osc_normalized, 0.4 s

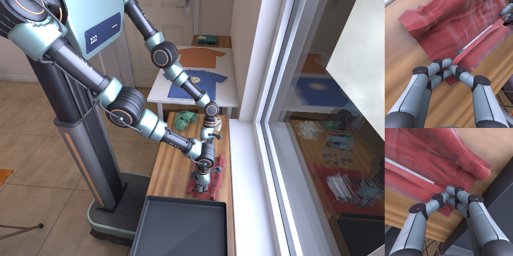R 486 -145 27, -8 7 -99, 52 -85 -10, 0, tips 0 -8 146, 12 2 148, -12 2 148. L 480 51 27, -2 -43 -90, -57 -73 36, 0, tips 0 9 144, 12 -2 146, -12 0 146. Base. Camera 556 -680 846, -14 74 -66, 98 20 1

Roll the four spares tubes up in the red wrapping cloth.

[0.000, 0.000, 0.000, 0.000, 0.000, 0.000, 1.00, 0.000, 0.000, 0.000, 0.000, 0.000, 0.000, 0.000, 0.000, 0.000, 0.000, 0.000, 0.000, 0.000, 0.000, 0.000, 1.00, 0.000, 0.000, 0.000, 0.000, 0.000, 0.000, 0.000, 0.000, 0.000, 0.000, 0.000, 0.000]
